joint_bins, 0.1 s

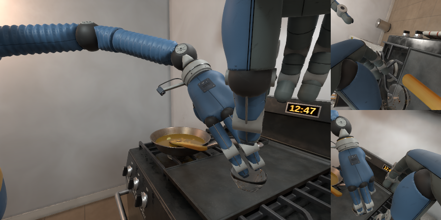R joints 146 4 -36 119 -74 68 47, 658 -392 282, 34 32 -89, 83 34 44, 80, tips 26 22 198, 37 128 199, 7 128 200, -22 128 194. L joints 99 -2 65 59 -36 -34 -90, 766 -257 128, 45 -21 -86, 42 91 0, 100, tips 27 -11 198, 42 -138 200, 11 -138 199, -18 -64 106. Torso joints 361. Camera 432 -551 325, 42 89 -20, 90 -43 -2

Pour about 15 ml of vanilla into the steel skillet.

128 128 128 128 128 128 128 133 128 128 128 128 128 128 128 128 128 128 128 128 135 132 127 137 129 129 133 167 128 128 128 128 128 128 128 128 128 128 128 128 128
